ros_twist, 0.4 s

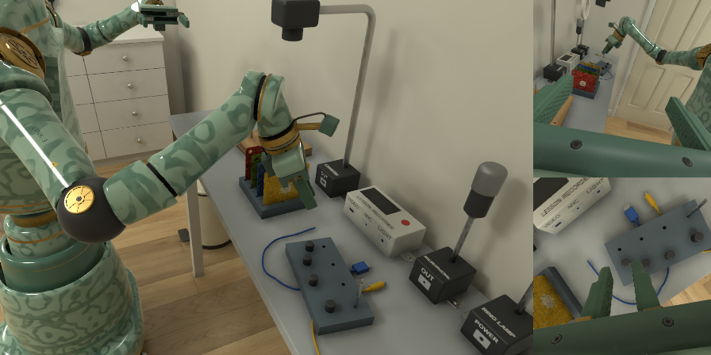R 549 -492 158, 41 -16 -90, -37 -93 0, 24. L 428 207 329, 7 -100 -7, -100 -7 7, 110. Base. Camera 258 -960 558, 33 76 -55, 92 -38 4

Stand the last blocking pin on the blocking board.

right_twist: {linear: {x: 0.007, y: -0.232, z: -0.039}, angular: {x: -0.02, y: 0.01, z: -0.46}}
right_gripper: {position: 0.024}
left_twist: {linear: {x: 0.000, y: 0.000, z: 0.000}, angular: {x: 0.00, y: 0.00, z: 0.00}}
left_gripper: {position: 0.110}
cmd_vel: {linear: {x: 0.000, y: 0.000}, angular: {z: 0.000}}
